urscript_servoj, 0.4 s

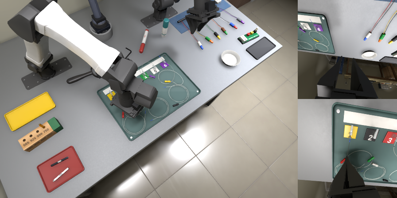R joints 27 26 91 59 91 8, 374 -135 35, 7 1 -100, -33 94 -2, 0. L joints 6 -23 122 51 89 -1, 309 272 136, 50 -7 -86, 12 99 -2, 30. Camera 638 -242 700, -30 29 -91, 59 80 6
servoj([0.4790, 0.4614, 1.5877, 1.0289, 1.5957, 0.1376]) # right
rq_move(255) # right
servoj([0.0978, -0.4098, 2.1341, 0.8916, 1.5463, -0.0120]) # left
rq_move(153) # left

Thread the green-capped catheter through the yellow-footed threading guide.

servoj([0.4818, 0.4531, 1.6093, 1.0155, 1.5957, 0.1398]) # right
